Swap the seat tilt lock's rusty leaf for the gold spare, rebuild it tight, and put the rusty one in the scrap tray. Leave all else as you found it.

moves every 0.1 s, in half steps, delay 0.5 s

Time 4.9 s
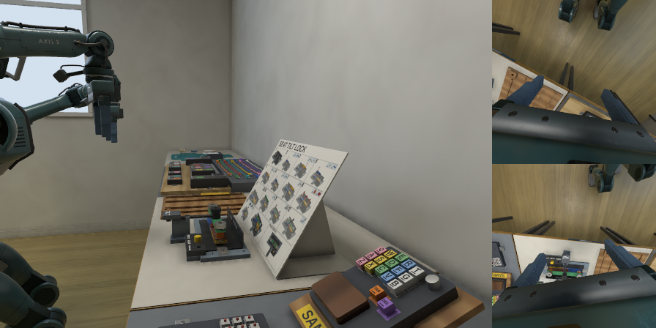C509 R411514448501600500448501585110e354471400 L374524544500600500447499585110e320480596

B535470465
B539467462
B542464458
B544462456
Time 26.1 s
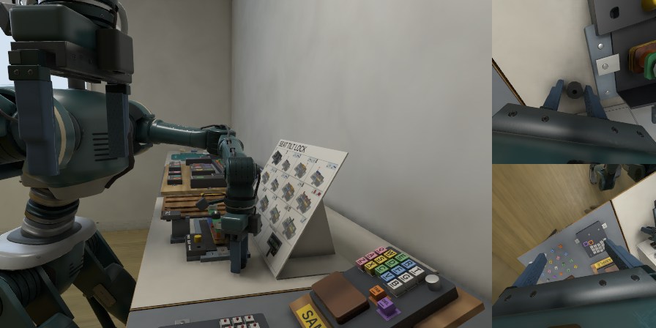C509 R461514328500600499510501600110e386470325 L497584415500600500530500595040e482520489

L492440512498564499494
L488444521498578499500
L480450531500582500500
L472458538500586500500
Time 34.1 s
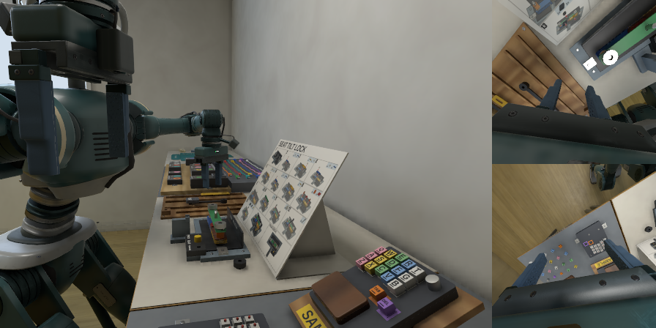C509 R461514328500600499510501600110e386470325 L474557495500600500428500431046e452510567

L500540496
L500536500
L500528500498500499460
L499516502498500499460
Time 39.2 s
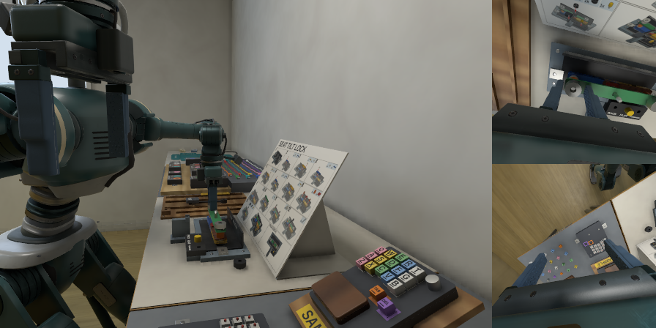C509 R461514328500600499510501600110e386470325 L476569479500600500502500400040e466516554

hold
L500500500
hold
L504502506
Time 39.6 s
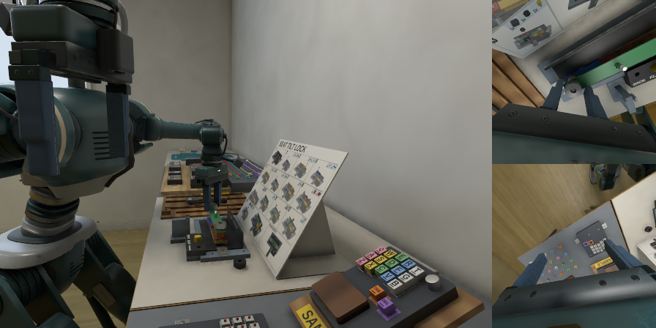C509 R461514328500600499510501600110e386470325 L476570479500600500448500415040e466515554

L510500512
L520500505
L528500494
L534500499
L534500512
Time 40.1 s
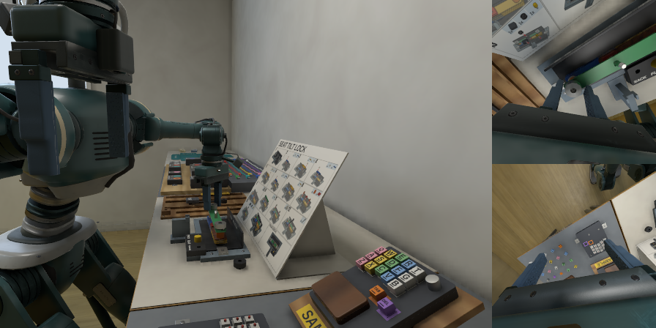C509 R461514328500600499510501600110e386470325 L476569479500600500447500415040e466515554

L529500528
L517500537
L500500536
L484500532
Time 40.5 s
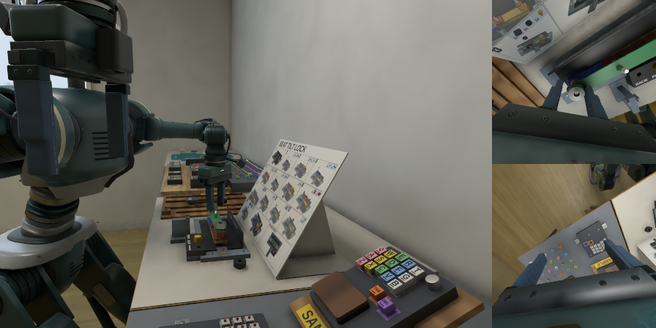C509 R460514328500600499510501600110e386470325 L479570479499600500447499415041e466515554

L469500527502502501500
L462500519
L463500511
L462500501
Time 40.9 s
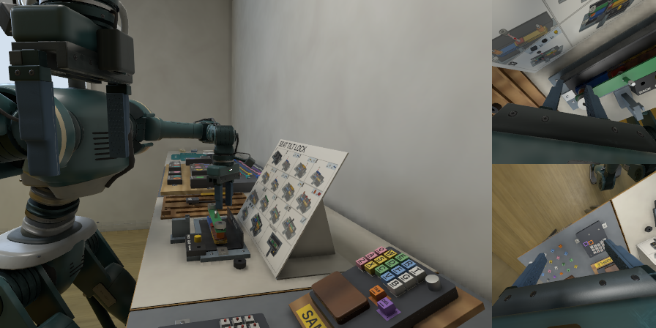C509 R461514328500600499510501600110e386470325 L485569484500600499448499415040e463515558

L466500488
L471500472
L485500463
L499500462e528498474
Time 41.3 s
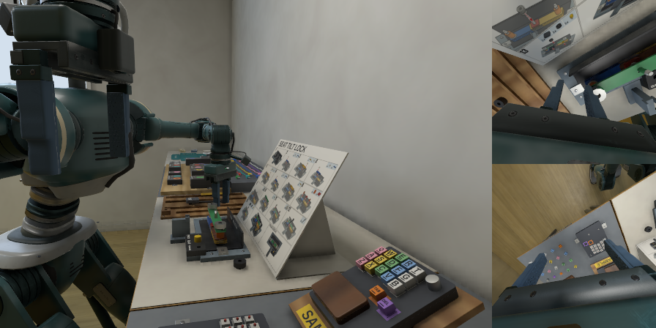C509 R461514328500600499510501600110e386470325 L480569489501600500448500415039e458515562

L515500465e528498471
L529500472e524496474
L537500480
L536500486
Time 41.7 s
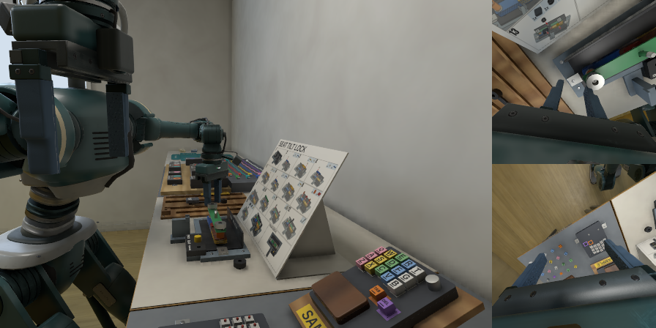C509 R460514328500600499510501600110e386470325 L474569487500600501447500415040e460515560

L537500498
L536500513
L529500528
L517500537
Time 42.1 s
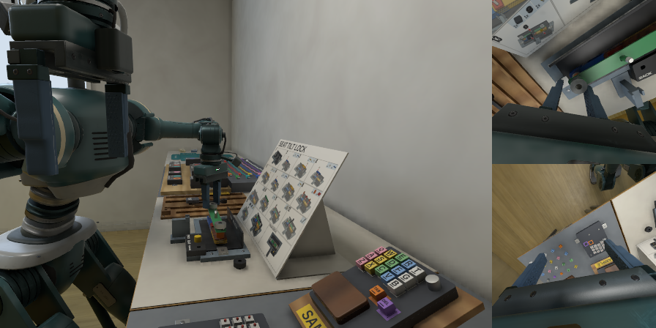C509 R461514328500600499510501600110e386470325 L476569481499600500447500415041e465515555

L500500536
L484500532
L471500528
L461500521
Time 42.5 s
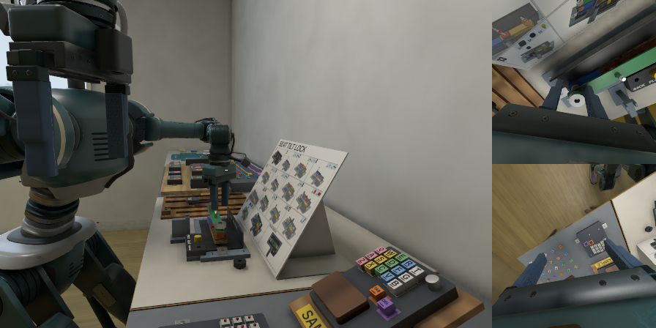C509 R461514328500600499510501600110e386470325 L483569480500600499448499415041e465515555

L462500510
L462500501
L464500487
L471500472
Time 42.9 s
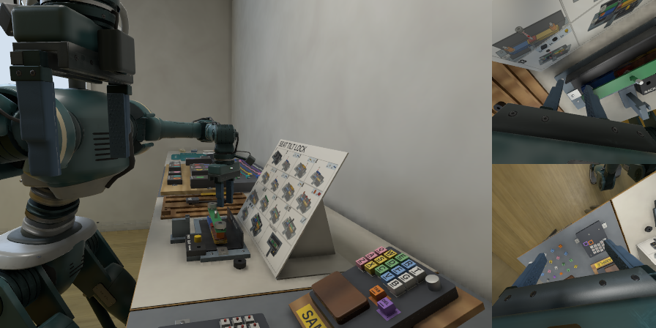C509 R461514328500600499510501600110e386470325 L484569487501600500448500414039e460514560

L485500463
L499500462
L516500463
L528500471
